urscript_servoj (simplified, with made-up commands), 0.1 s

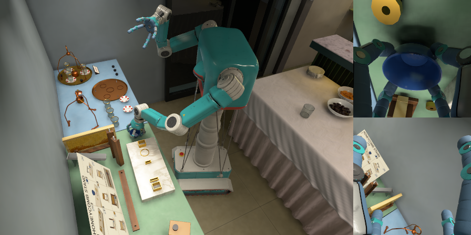R joints 60 14 -8 124 51 -83 109, 443 -6 637, 52 84 -16, 84 -53 -7, 126, tips 0 -73 123, 72 0 123, 0 72 123, -72 0 123. L joints 46 17 -62 63 -143 66 -141, 516 113 32, 26 -1 -97, -93 27 -25, 62, tips 0 38 123, 37 0 123, 0 -37 123, -37 0 123. Torso joints 497. Base. Camera 350 1078 1160, -7 -70 -71, -100 5 4
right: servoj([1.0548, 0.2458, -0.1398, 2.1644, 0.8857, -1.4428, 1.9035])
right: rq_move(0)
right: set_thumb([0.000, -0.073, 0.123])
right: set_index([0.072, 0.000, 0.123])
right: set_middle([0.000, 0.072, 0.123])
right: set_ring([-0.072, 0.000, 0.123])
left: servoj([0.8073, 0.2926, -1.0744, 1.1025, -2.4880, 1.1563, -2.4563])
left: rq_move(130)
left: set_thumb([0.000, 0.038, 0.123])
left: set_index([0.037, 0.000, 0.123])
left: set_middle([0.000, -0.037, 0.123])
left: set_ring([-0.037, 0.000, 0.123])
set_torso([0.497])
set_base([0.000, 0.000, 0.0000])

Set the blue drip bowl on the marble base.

left: servoj([0.8074, 0.2927, -1.0745, 1.1033, -2.4882, 1.1566, -2.4557])
left: rq_move(161)
left: set_thumb([0.000, 0.025, 0.120])
left: set_index([0.020, 0.000, 0.119])
left: set_middle([0.000, -0.020, 0.119])
left: set_ring([-0.020, 0.000, 0.119])
